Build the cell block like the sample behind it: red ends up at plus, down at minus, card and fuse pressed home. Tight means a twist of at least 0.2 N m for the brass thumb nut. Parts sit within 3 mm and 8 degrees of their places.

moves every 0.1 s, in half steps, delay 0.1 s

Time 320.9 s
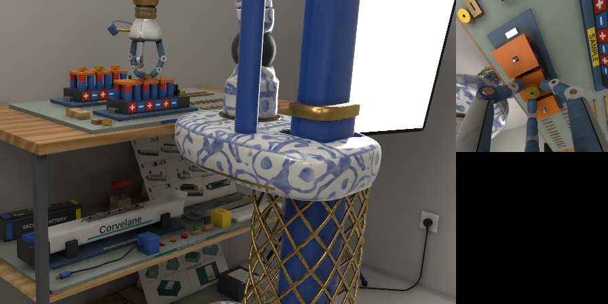C514 R441551658500600499516501599030t500477646i520512647m481512646e502445625

R500498500500386500500t500499501
R500498500500386500500
R500500500500386500500t500499500m499501500
R500500500500386500500
R500500500500386500500
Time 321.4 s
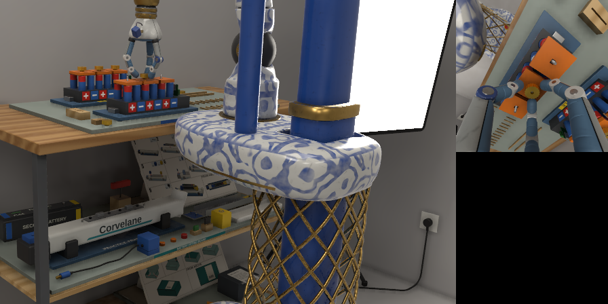C514 R441551657499600499416500554033t500476647i521512647m479512646e502445625

R500500500500386500500
R500500500500386500500
R500500500500384500500
R500500500500386500500
R500500500500386500500
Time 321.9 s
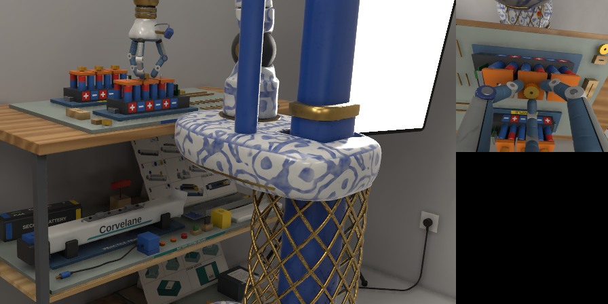C514 R441551657499600499407499463033t500475646i521512647m479513646e502445625

R500500500500386500500
R500500500500386500500
R501498502501386502500
R500498500501386502500
R500500500500384500500t500502500i497498499m502499500
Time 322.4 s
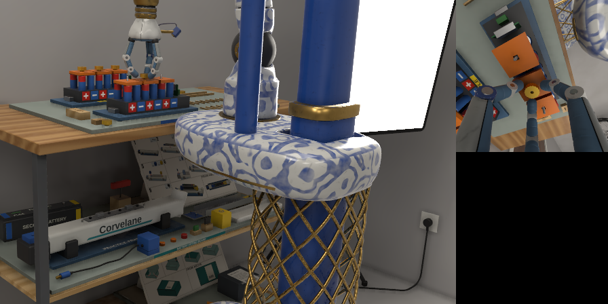C514 R441551658499600499496499400033t500475646i521512647m479513646e502445626

R500500500500384500500t500505500i495497499m503498500
R500500500500394500500i495497500m503498500
R502500499500434500500t500505500i496498500m504498500
R500500500500482500500t500505500i501500500m504498500
R500500500500542500500t500499500
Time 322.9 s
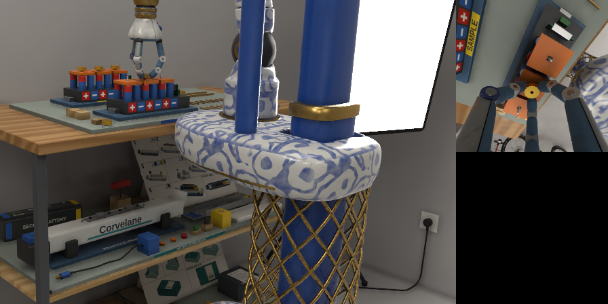C514 R441551658500600499571499429024t500480647i517510647m482510646e502445626

R500500500500590500500t500502499i497498499m501499500
R502500499500610500500t500506497i491495497m505496497
R500500500500614500500t500510496i487493495m509494495
R500500500500614500500t500511496i487493494m511492494
R500498500500614500500i488494494
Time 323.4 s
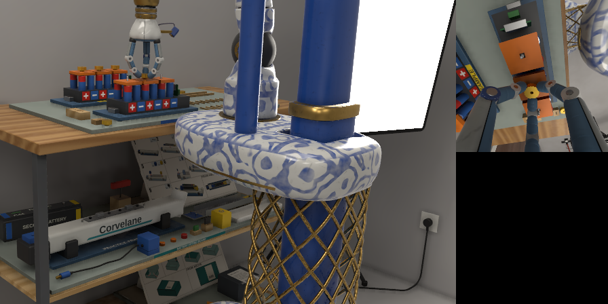C514 R441551658499600499494499400021t500481646i516508646m484510646e502445626

R500498500500614500500
R500500500500614500500
R500498500500614500500t500510495
R500498500499616498500
R500500500500616500500
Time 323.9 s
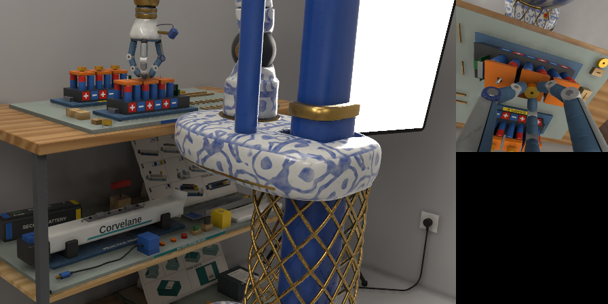C514 R441551658499600500411499455021t500482646i516509646m484510646e502445625

R500498500500614500500
R500498500498614501500
R500500500498614501500
R500498500500614500500m510491494
R500498500500614500500
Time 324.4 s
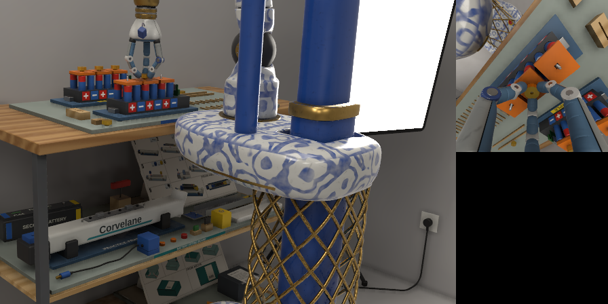C514 R441551658499600499412500547021t500482646i516509646m484510646e502445625

R500498500500614500500
R500498500500614500500
R500498500499614498500
R500498500500616500500
R502498499500614500500
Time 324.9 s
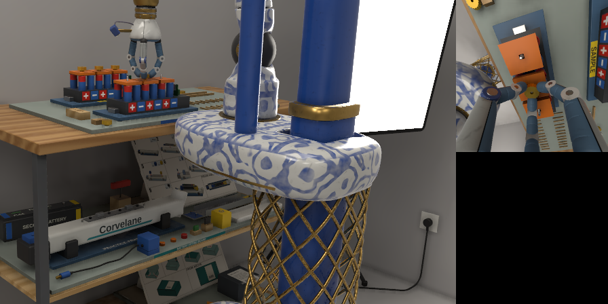C514 R441551658500600499508501600021t500482646i515509646m484510646e502445625

R502498499500614500500
R500500500500614500500
R499498498500614500500
R499498498500614500500
R499498498500614500500
